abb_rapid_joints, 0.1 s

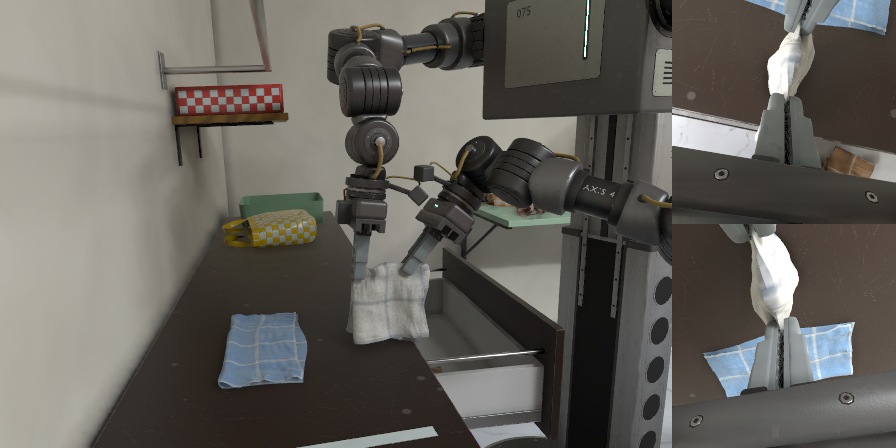R joints 84 -4 -110 71 -67 -8 4, 553 8 929, 15 1 -99, 30 95 5, 3. L joints 26 17 -59 116 -26 -86 71, 472 33 931, 62 -16 -77, -30 -95 -5, 3. Torso joints 861. Base. Camera 896 662 1162, -42 -89 -20, -90 43 -4
T_ROB_R: MoveAbsJ [83.7,-4.5,-110.2,71.3,-66.9,-7.9,4.3], vmax, fine, tool0;
T_ROB_R: g_MoveTo 2.6;
T_ROB_L: MoveAbsJ [25.9,17.2,-59.0,115.7,-26.0,-86.0,71.0], vmax, fine, tool0;
T_ROB_L: g_MoveTo 2.5;
Set_torso [860.6];
Set_base [0.0,0.0,0.0];

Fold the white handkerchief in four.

T_ROB_R: g_MoveTo 3.3;
T_ROB_L: g_MoveTo 3.4;
